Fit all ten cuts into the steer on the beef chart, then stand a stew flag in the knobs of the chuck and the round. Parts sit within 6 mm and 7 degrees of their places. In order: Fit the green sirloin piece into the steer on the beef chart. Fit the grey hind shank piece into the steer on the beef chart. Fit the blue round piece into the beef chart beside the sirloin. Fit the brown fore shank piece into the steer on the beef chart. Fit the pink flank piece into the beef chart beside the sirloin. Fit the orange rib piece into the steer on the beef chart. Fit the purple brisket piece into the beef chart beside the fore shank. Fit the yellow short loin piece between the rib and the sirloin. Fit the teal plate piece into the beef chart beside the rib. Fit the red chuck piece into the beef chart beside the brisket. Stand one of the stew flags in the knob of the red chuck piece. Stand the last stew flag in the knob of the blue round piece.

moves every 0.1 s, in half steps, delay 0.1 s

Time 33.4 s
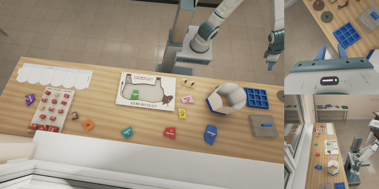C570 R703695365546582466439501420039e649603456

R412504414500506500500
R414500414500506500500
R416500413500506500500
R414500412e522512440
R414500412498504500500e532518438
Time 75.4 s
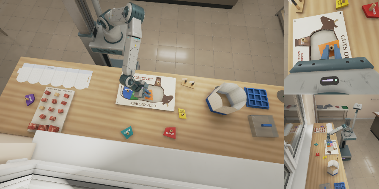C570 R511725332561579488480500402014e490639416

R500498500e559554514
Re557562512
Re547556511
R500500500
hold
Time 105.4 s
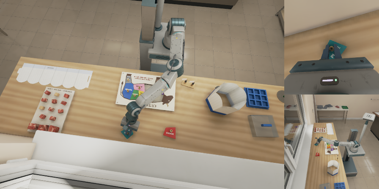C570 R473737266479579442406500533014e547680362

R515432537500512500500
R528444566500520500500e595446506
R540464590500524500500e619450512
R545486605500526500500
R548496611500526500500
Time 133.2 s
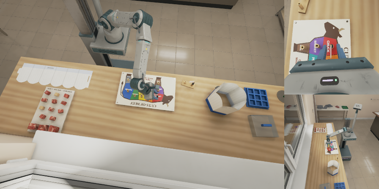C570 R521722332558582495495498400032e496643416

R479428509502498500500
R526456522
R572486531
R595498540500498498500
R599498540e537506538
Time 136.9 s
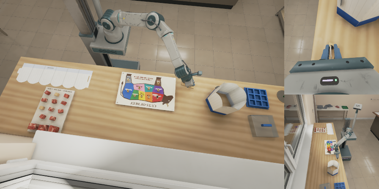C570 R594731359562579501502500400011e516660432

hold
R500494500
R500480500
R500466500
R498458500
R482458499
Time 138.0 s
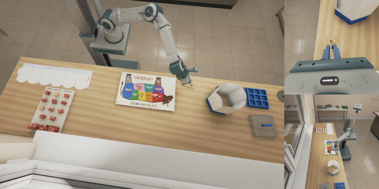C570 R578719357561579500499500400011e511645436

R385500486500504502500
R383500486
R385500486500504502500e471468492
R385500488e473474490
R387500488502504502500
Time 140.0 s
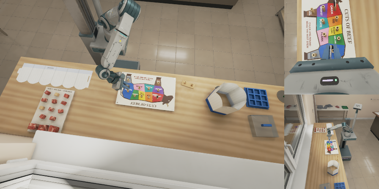C570 R472721344556582492487499401011e479630414

hold
hold
hold
hold
R500508502500492498500
R500516502500486496500
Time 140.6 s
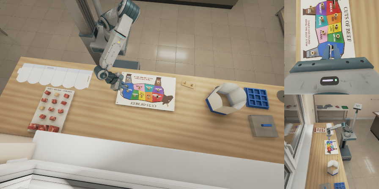C570 R471721344557582493489499401011e479630413

R498520500500488496500
R498518500
R500516502e507514491
R500518502
R500520500
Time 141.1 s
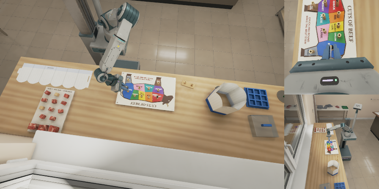C570 R471727344558581496494499400011e479634410

R500520500
R500518500
R500514500
R500508500
R498506500
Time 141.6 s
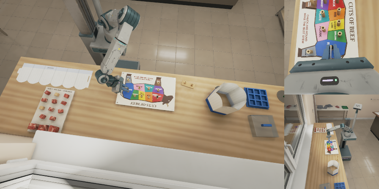C570 R471729344559581496494499400011e479635408

hold
hold
R500500500500500500500
hold
hold
hold
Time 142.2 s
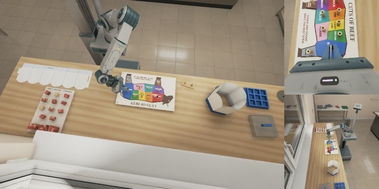C570 R471729344559581496494499400011e479635408

R500500500500500500529
hold
hold
hold
R494494500500500502500
R480478501
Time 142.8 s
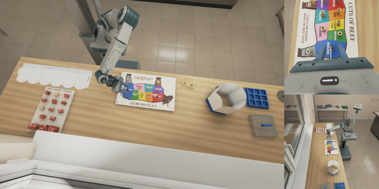C570 R471729344559581496494499400040e479635408

R466456502
R454430503
R454412503
R458398503e474458528
R468402502
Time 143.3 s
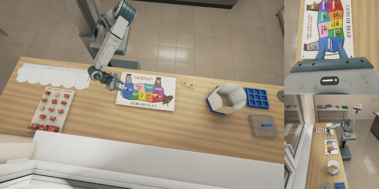C570 R461712345558581496494499400040e472627413

R478422501
R488448501
R494474500
hold
hold
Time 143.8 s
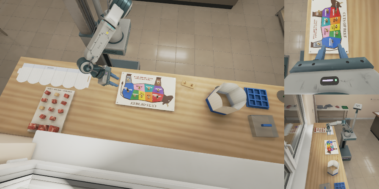C570 R458700345558581496494499400040e470622417

hold
hold
hold
hold
hold
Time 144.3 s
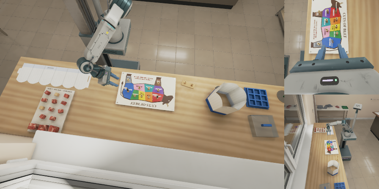C570 R458700345558581496494499400040e470622417

hold
hold
hold
hold
hold
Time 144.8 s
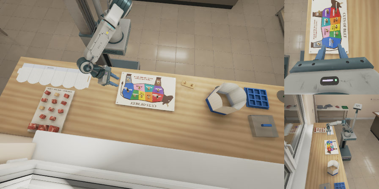C570 R458700345558581496494499400040e470622417

done
